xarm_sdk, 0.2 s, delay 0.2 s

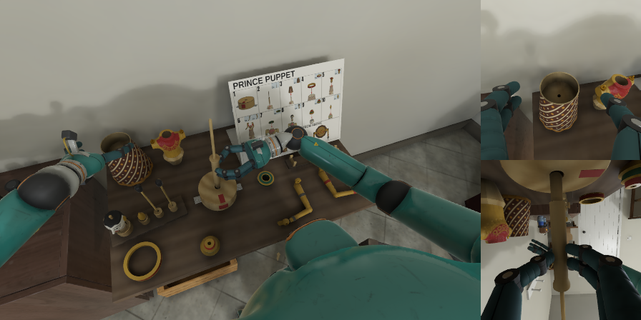R 441 147 160, -17 97 -16, -99 -17 -1, 15, tips 0 -17 145, 12 14 146, -12 15 147. L 529 451 200, 84 -8 -54, -10 -100 0, 116, tips 0 67 146, 12 -66 147, -12 -66 147. Base. Camera 87 169 709, 55 -13 -82, -18 -98 3
right.set_servo_cartesian([440.6, 147.1, 160.1, -177.5, 80.8, -77.6])
right.set_gripper_position(98)
right.move_thumb(0.0, -17.2, 144.9)
right.move_index(11.5, 14.0, 146.3)
right.move_middle(-11.5, 14.9, 146.6)
left.set_servo_cartesian([529.2, 450.6, 200.2, 179.9, -57.6, -5.4])
left.set_gripper_position(784)
left.move_thumb(0.0, 67.2, 145.5)
left.move_index(11.5, -66.2, 146.6)
left.move_middle(-11.5, -66.0, 146.7)
base.move(0.0, 0.0, 0.0)

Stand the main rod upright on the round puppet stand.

right.set_servo_cartesian([440.1, 148.0, 139.6, -177.8, 80.8, -77.9])
right.set_gripper_position(0)
right.move_thumb(0.0, -4.3, 139.8)
right.move_index(11.5, 3.7, 142.4)
right.move_middle(-11.5, 3.2, 142.5)
left.move_thumb(0.0, 66.5, 145.5)
left.move_index(11.5, -65.6, 146.5)
left.move_middle(-11.5, -66.4, 146.6)
base.move(0.0, 0.2, 0.0)
